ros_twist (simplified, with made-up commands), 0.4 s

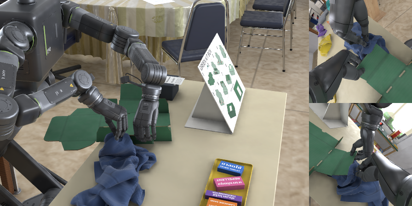R 358 -238 121, 7 0 -100, 100 7 7, 0, tips 18 40 125, 23 54 127, 3 48 125, -12 47 122, -28 49 109. L 436 -189 83, 3 18 -98, 22 96 18, 0, tips 18 -43 122, 22 -56 125, 4 -51 124, -12 -49 119, -28 -53 109. Base. Camera 625 -1453 869, -10 88 -46, 99 12 0

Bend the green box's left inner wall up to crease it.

right_twist: {linear: {x: 0.005, y: 0.003, z: -0.004}, angular: {x: 0.00, y: 0.00, z: 0.00}}
right_gripper: {position: 0.000}
right_thumb: {thumb_x: 0.000, thumb_y: 0.000, thumb_z: 0.000}
right_index: {index_x: 0.000, index_y: 0.000, index_z: 0.000}
right_middle: {middle_x: 0.000, middle_y: 0.000, middle_z: 0.000}
right_ring: {ring_x: 0.000, ring_y: 0.000, ring_z: 0.000}
right_little: {little_x: 0.000, little_y: 0.000, little_z: 0.000}
left_twist: {linear: {x: 0.003, y: -0.001, z: 0.003}, angular: {x: 0.00, y: -0.01, z: -0.11}}
left_gripper: {position: 0.000}
left_thumb: {thumb_x: 0.000, thumb_y: 0.000, thumb_z: 0.000}
left_index: {index_x: 0.000, index_y: 0.000, index_z: 0.000}
left_middle: {middle_x: 0.000, middle_y: 0.000, middle_z: 0.000}
left_ring: {ring_x: 0.001, ring_y: 0.000, ring_z: 0.002}
left_little: {little_x: 0.000, little_y: 0.000, little_z: 0.000}
cmd_vel: {linear: {x: 0.000, y: 0.000}, angular: {z: 0.000}}
